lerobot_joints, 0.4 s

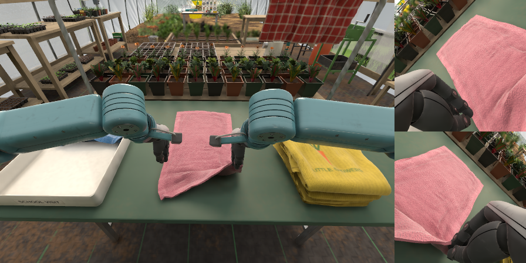R joints 101 35 -84 120 60 -94 86, 502 -108 91, -13 0 -99, 99 -7 -13, 0, tips 16 40 125, 21 50 126, 3 49 125. L joints 98 35 -81 116 60 -90 75, 517 98 90, -14 0 -99, -99 7 14, 0, tips 14 -44 122, 23 -51 126, 3 -50 126. Torso joints 190. Base. Head 0 40. Camera 205 0 452, 77 0 -64, 0 -100 0
{"right_j1.pos": 100.8, "right_j2.pos": 34.9, "right_j3.pos": -84.3, "right_j4.pos": 119.6, "right_j5.pos": 60.4, "right_j6.pos": -93.8, "right_j7.pos": 86.3, "right_grip.pos": 0, "right_thumb_x.pos": 15.5, "right_thumb_y.pos": 40.2, "right_thumb_z.pos": 124.7, "right_index_x.pos": 21.4, "right_index_y.pos": 50.4, "right_index_z.pos": 125.7, "right_middle_x.pos": 3.5, "right_middle_y.pos": 48.8, "right_middle_z.pos": 124.7, "left_j1.pos": 97.5, "left_j2.pos": 34.5, "left_j3.pos": -80.6, "left_j4.pos": 115.8, "left_j5.pos": 59.8, "left_j6.pos": -89.8, "left_j7.pos": 75.3, "left_grip.pos": 0, "left_thumb_x.pos": 14.0, "left_thumb_y.pos": -43.8, "left_thumb_z.pos": 122.3, "left_index_x.pos": 22.9, "left_index_y.pos": -51.1, "left_index_z.pos": 125.8, "left_middle_x.pos": 3.0, "left_middle_y.pos": -50.2, "left_middle_z.pos": 125.6, "t1.pos": 189.9, "forward.pos": 0.0, "left.pos": 0.0, "turn_left.pos": 0.0, "pan.pos": 0.0, "tilt.pos": 40.0}

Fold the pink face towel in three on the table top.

{"right_j1.pos": 100.8, "right_j2.pos": 34.9, "right_j3.pos": -84.3, "right_j4.pos": 119.6, "right_j5.pos": 60.4, "right_j6.pos": -93.9, "right_j7.pos": 86.3, "right_grip.pos": 0, "right_thumb_x.pos": 19.6, "right_thumb_y.pos": 73.9, "right_thumb_z.pos": 107.4, "right_index_x.pos": 18.5, "right_index_y.pos": 28.0, "right_index_z.pos": 114.6, "right_middle_x.pos": 4.9, "right_middle_y.pos": 39.4, "right_middle_z.pos": 119.5, "left_j1.pos": 97.1, "left_j2.pos": 34.5, "left_j3.pos": -80.9, "left_j4.pos": 117.6, "left_j5.pos": 58.6, "left_j6.pos": -90.7, "left_j7.pos": 77.6, "left_grip.pos": 0, "left_thumb_x.pos": 15.0, "left_thumb_y.pos": -39.1, "left_thumb_z.pos": 122.8, "left_index_x.pos": 23.4, "left_index_y.pos": -55.1, "left_index_z.pos": 126.3, "left_middle_x.pos": 3.0, "left_middle_y.pos": -54.6, "left_middle_z.pos": 126.1, "t1.pos": 189.9, "forward.pos": 0.1, "left.pos": 0.0, "turn_left.pos": 0.0, "pan.pos": 0.0, "tilt.pos": 40.1}
